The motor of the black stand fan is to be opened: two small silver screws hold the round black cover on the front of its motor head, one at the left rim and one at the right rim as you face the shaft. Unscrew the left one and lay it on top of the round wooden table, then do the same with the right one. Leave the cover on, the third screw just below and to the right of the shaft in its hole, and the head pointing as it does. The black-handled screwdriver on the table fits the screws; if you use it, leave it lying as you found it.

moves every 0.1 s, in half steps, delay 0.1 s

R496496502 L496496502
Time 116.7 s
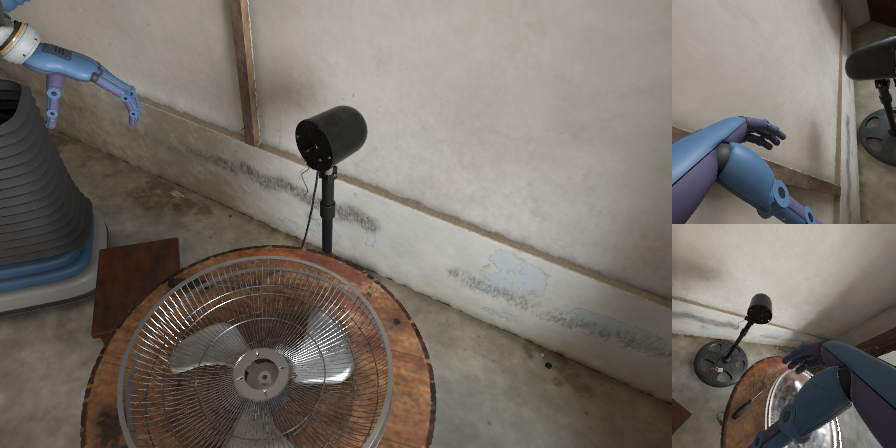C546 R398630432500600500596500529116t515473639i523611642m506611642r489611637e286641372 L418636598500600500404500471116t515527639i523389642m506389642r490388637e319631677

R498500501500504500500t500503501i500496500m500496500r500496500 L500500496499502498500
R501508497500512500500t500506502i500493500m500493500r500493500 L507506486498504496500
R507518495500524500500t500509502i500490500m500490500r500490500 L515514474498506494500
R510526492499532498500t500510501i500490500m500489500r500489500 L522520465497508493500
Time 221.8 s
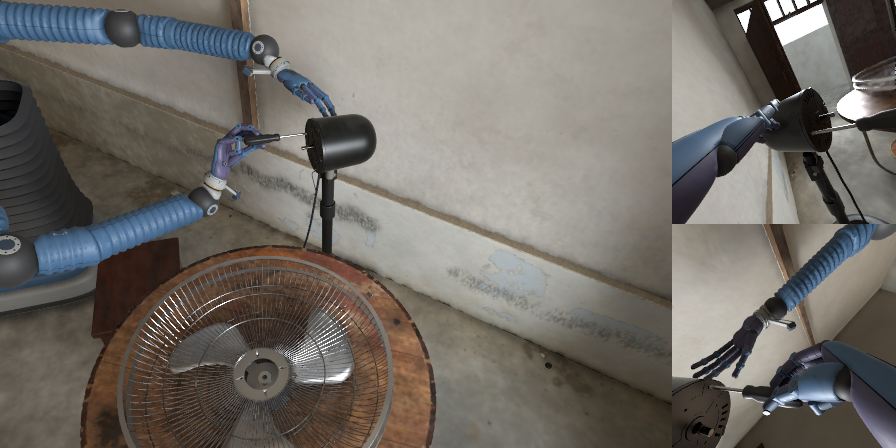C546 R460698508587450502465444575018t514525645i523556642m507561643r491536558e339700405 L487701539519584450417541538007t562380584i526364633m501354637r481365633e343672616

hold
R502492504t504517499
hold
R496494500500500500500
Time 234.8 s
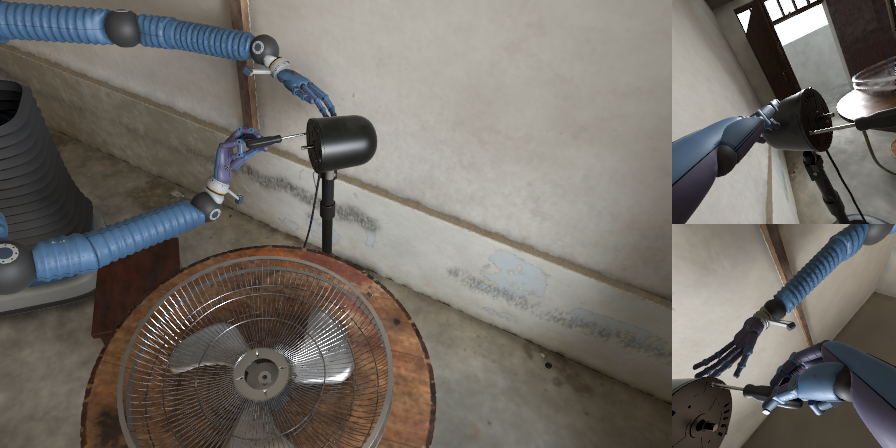C546 R461699507586450506463444574018t516526645i523556642m507561642r491536558e336705404 L487701539519584450417541538007t562380584i526364633m501354637r481365633e343672616

R492490497520500507500
R492492501540500514500
R492494508559500521500
R492490508570502528500e514552540
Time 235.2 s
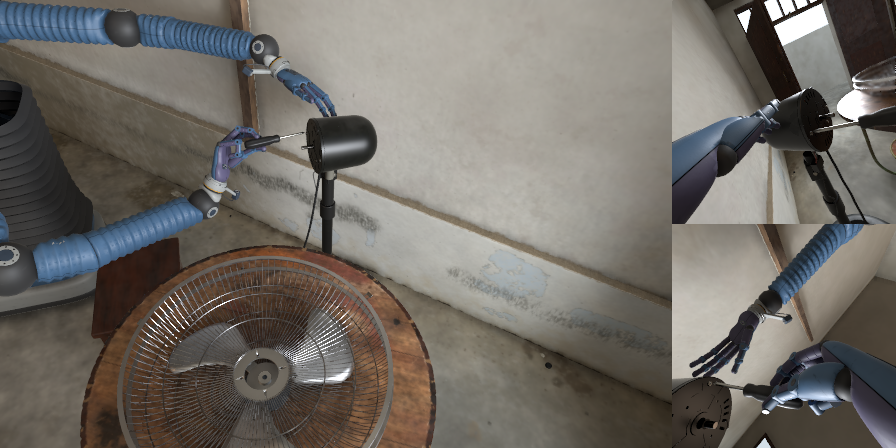C546 R460699506589454499466432565018t516526645i523557642m507561642r491536558e336708405 L487701540519584450417541538007t562380584i526364633m501354637r481365633e343672617

R490486508576502532500e513552542
R492482508576502533500e514552544
R492482508577504535500t500516499i499496499m500491497e515550548
R493482505577504535500e516546550
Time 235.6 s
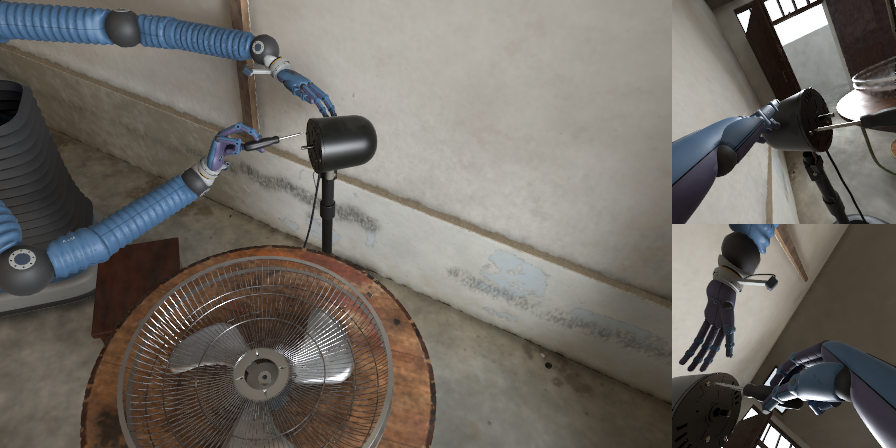C546 R459698506596481481485403520018t516526645i523557642m507561642r491536558e338718412 L487700539519584450417541538007t562380584i526364633m501354637r481365633e343672617

R496482502578502533500e516542550
R497484499578502533500e516540550
R498484501576504533500e517538551
R498482501576504533500e516534554 L494494500
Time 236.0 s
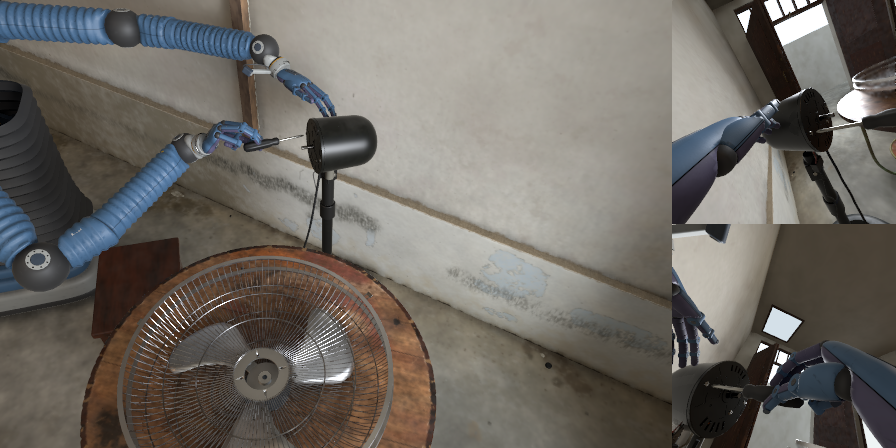C546 R459698506596517479509407465018t515526644i523557642m507562643r491536558e341726421 L487701539519584450417541538007t562380584i526364633m501354637r481365633e343672617

R497480499576504533500e515532552
R500484494576502533500e512534551
R501488493576502533500e511536552
R501488491576502533500e511534554
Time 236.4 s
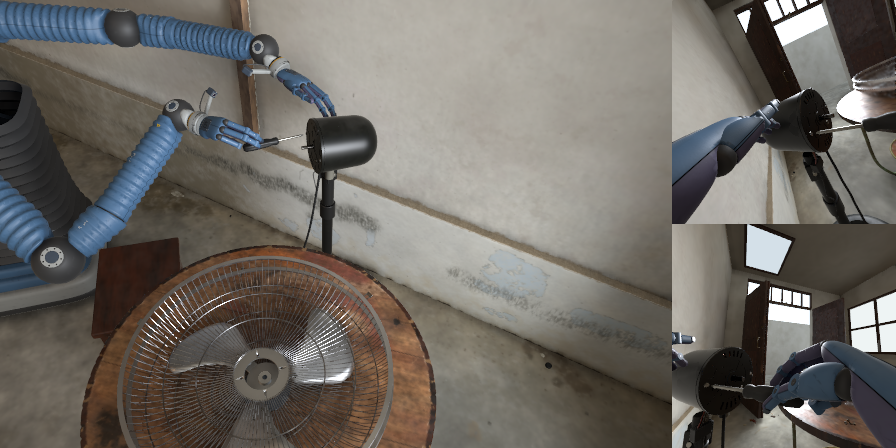C546 R459697506588548496527445421018t515526644i523557642m507562643r491536558e344732431 L487701539519584450417541538007t562380584i526364633m501354637r481365633e343672616

R501484491575502534500e510532556
R502488490575502534500e508534562
R502490490575502534500e508534566
R502496490575502534500m499489496e507536570
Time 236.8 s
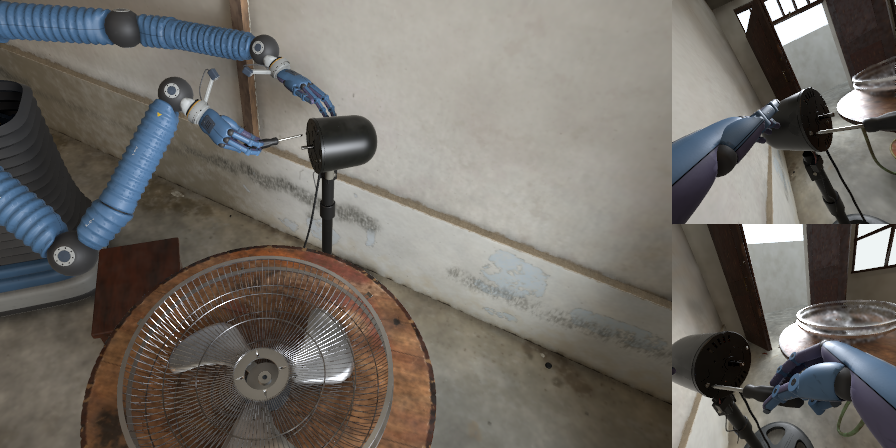C546 R459697506574561527532503405018t515526644i523557642m507562643r491536558e346739443 L487700539519584450417541538007t562380584i526364633m501354637r481365633e343672616

R502498490574502532500e507536575
R504498490574502532500e507532579
R502498490575502534500e506528582
R502502495576502533500e503518559
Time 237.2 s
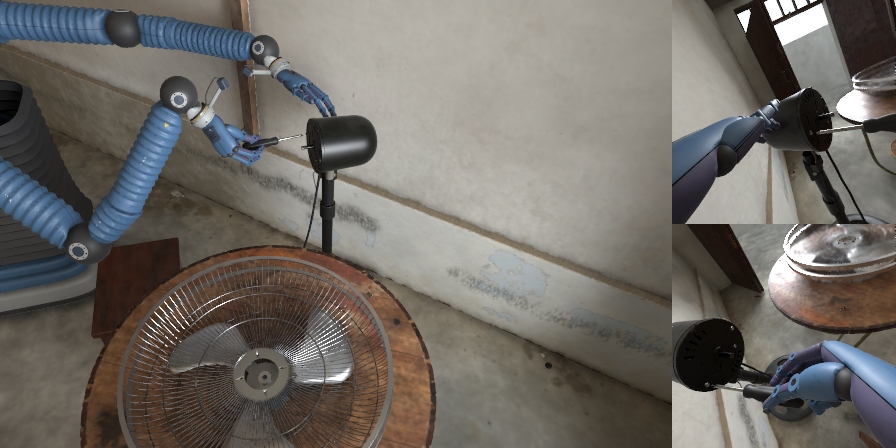C546 R459697505560553560523560423018t515526644i523557642m506562643r491536558e348746459 L487701539519584450417541538007t562380584i526364633m501354637r481365633e343672616

R503506497576502532500e495510509
R504506494574502532500e488504466
R501504493575502534500e484508466
R500504494576500533500
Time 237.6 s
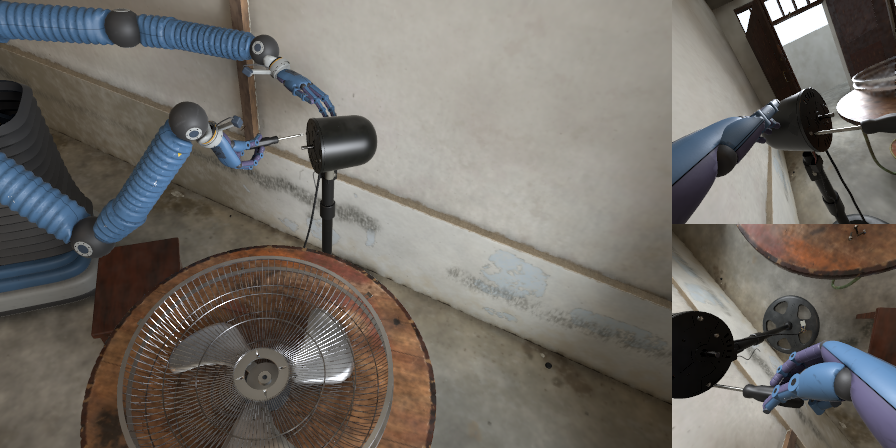C546 R460697505552526582503595468018t515526644i523557642m506562643r491536558e347748463 L487701539519584450417541538007t562380584i526364633m501354637r481365633e343672616

R499506498576500532500e487536562 L493494503498500501500
R500508506573502530500
R502504504566502529500
R502502504556500525500
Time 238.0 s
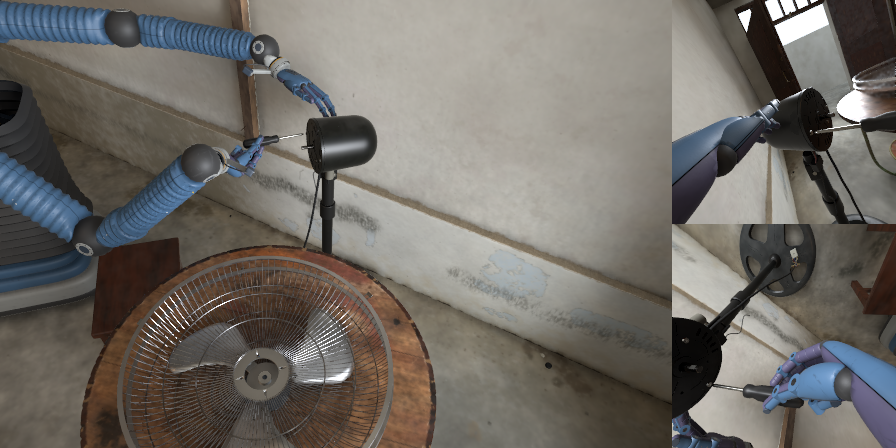C546 R460698505551490585479595523018t515526644i523557642m506562643r491536558e345755472 L487701540518584449417541538007t562380584i526364633m501354637r481365633e343672616

R499500503542500517500
R499502503528500510500
R499498503513500505500
hold
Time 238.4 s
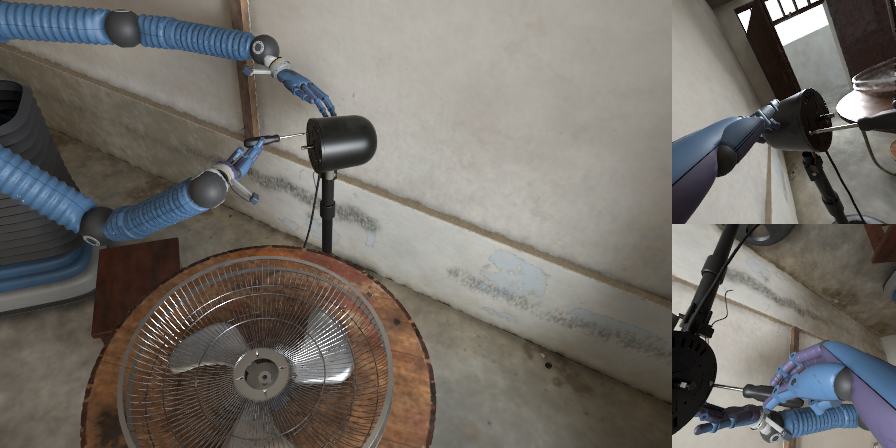C546 R461698505554470579467579552018t515526644i523557642m506562643r491536558e343758484 L487701539518584449417541538007t562380584i526364633m501354637r481365633e343672616

L494494500
hold
hold
hold
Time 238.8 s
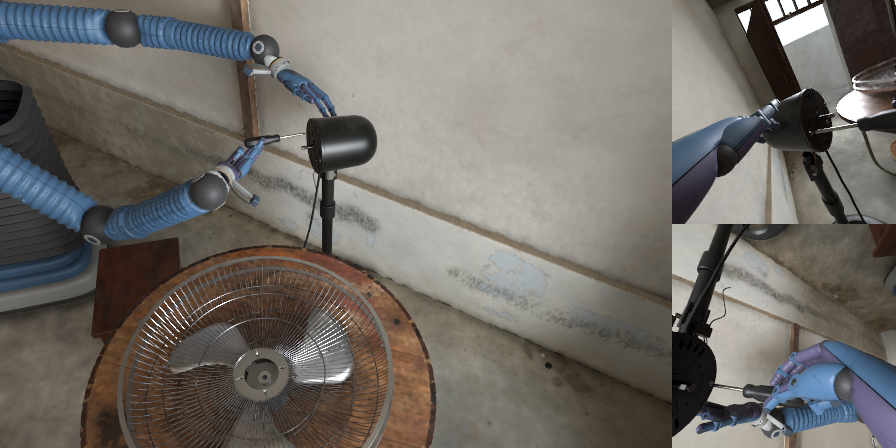C546 R461698505554470578466577553018t515526644i523557642m506562643r491536558e343758485 L487701539518584449417541538007t562380584i526364633m501354637r481365633e343672616

R495496509500506500500
R491496515500512500500
R490498517499512498500
R490496513499510498500 L493494503
